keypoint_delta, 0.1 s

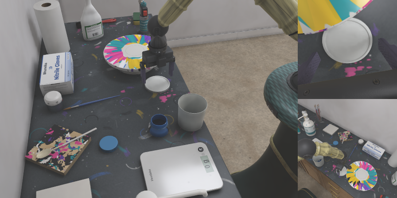R 27 695 880, 0 100 0, 93 0 38, 108. Camera 1622, -1 68 73, 100 1 0

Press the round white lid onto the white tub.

R500506500
